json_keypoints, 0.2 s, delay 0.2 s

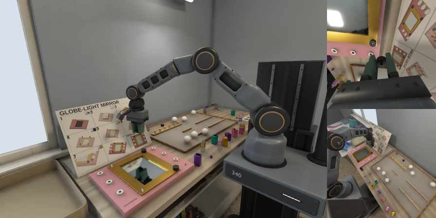R 312 -486 139, 0 -1 -100, 31 -95 1, 23. Base. Camera 766 179 450, -66 -70 -25, -72 69 -3
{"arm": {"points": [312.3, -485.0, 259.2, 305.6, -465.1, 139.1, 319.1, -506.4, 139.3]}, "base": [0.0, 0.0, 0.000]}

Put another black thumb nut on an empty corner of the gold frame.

{"arm": {"points": [393.3, -469.2, 253.8, 383.0, -454.5, 133.7, 404.7, -484.9, 133.9]}}
